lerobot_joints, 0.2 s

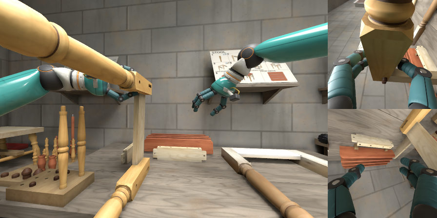R joints 112 61 -70 82 96 -51 -69, 705 -89 955, 47 51 -73, -49 83 27, 78, tips 0 -49 146, 12 47 147, -12 47 147. L joints 53 55 5 104 111 -49 -40, 593 176 1048, 47 -88 0, 1 1 -100, 45, tips 0 32 145, 12 -30 147, -12 -31 147. Torso joints 365. Base. Head 8 0. Camera 182 12 959, 99 14 0, 14 -99 0
{"right_j1.pos": 112.2, "right_j2.pos": 61.4, "right_j3.pos": -70.1, "right_j4.pos": 81.5, "right_j5.pos": 96.2, "right_j6.pos": -51.4, "right_j7.pos": -68.9, "right_grip.pos": 62, "right_thumb_x.pos": 0.0, "right_thumb_y.pos": -48.7, "right_thumb_z.pos": 145.6, "right_index_x.pos": 11.5, "right_index_y.pos": 47.0, "right_index_z.pos": 147.0, "right_middle_x.pos": -11.5, "right_middle_y.pos": 46.7, "right_middle_z.pos": 146.9, "left_j1.pos": 53.4, "left_j2.pos": 54.6, "left_j3.pos": 5.4, "left_j4.pos": 104.5, "left_j5.pos": 111.4, "left_j6.pos": -49.4, "left_j7.pos": -40.2, "left_grip.pos": 36, "left_thumb_x.pos": 0.0, "left_thumb_y.pos": 32.3, "left_thumb_z.pos": 145.2, "left_index_x.pos": 11.5, "left_index_y.pos": -29.9, "left_index_z.pos": 146.7, "left_middle_x.pos": -11.5, "left_middle_y.pos": -30.6, "left_middle_z.pos": 146.8, "t1.pos": 364.8, "forward.pos": 0.0, "left.pos": 0.0, "turn_left.pos": 0.0, "pan.pos": 7.8, "tilt.pos": 0.0}

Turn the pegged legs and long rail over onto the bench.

{"right_j1.pos": 110.5, "right_j2.pos": 62.3, "right_j3.pos": -68.6, "right_j4.pos": 89.4, "right_j5.pos": 95.0, "right_j6.pos": -44.7, "right_j7.pos": -55.9, "right_grip.pos": 58, "right_thumb_x.pos": 0.0, "right_thumb_y.pos": -44.7, "right_thumb_z.pos": 145.6, "right_index_x.pos": 11.5, "right_index_y.pos": 43.0, "right_index_z.pos": 147.0, "right_middle_x.pos": -11.5, "right_middle_y.pos": 42.7, "right_middle_z.pos": 146.9, "left_j1.pos": 53.4, "left_j2.pos": 54.8, "left_j3.pos": 5.4, "left_j4.pos": 104.7, "left_j5.pos": 111.5, "left_j6.pos": -49.3, "left_j7.pos": -39.1, "left_grip.pos": 24, "left_thumb_x.pos": 0.0, "left_thumb_y.pos": 0.2, "left_thumb_z.pos": 133.4, "left_index_x.pos": 11.5, "left_index_y.pos": -5.7, "left_index_z.pos": 139.6, "left_middle_x.pos": -11.5, "left_middle_y.pos": -5.9, "left_middle_z.pos": 139.5, "t1.pos": 364.2, "forward.pos": 0.1, "left.pos": -0.2, "turn_left.pos": 0.0, "pan.pos": 7.9, "tilt.pos": 0.0}
